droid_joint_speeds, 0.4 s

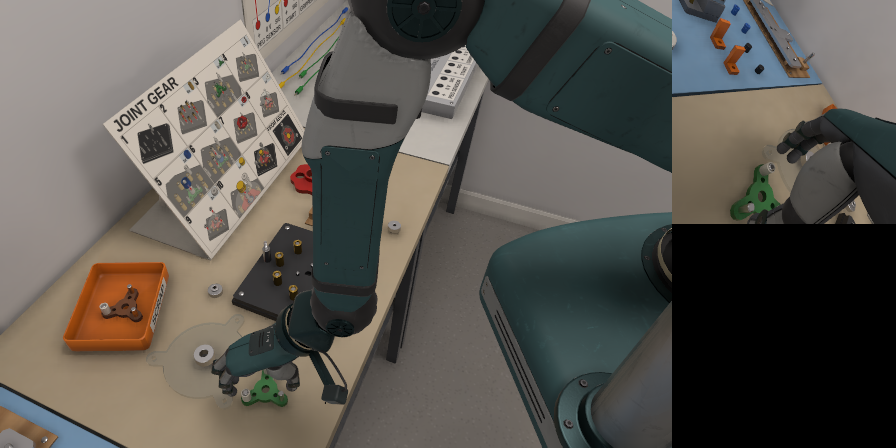R joints -74 58 121 -36 -8, 176 453 54, 9 -1 -100, 16 99 0, 69, tips 15 5 124, 24 89 126, 6 88 126. Torso joints 836. Base. Camera -177 401 733, 69 -11 -72, -15 -99 1

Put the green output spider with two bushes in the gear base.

[0.01, 0.14, -0.07, -0.06, 0.02, 0.28, 0.000, 0.000, 0.000, 0.000, 0.000, 0.000, 0.000, 0.000, 0.000, 0.000, 0.000, 0.000, 0.000]
